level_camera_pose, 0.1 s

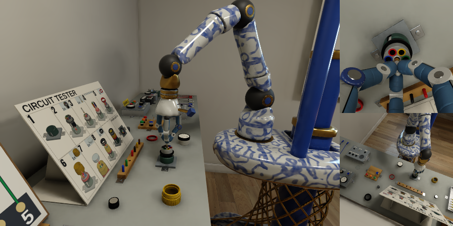R -1 292 645, -1 100 -1, -92 -1 -39, 3, tips 0 -8 146, 9 5 146, -9 5 146. Base. Camera 390, 1 29 96, 100 -3 0
R500573411499600499408499461003t500500500i500500500m500500500 B500500500

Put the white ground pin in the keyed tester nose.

R500574411499600499408499461000t500509495i488494493m512494493
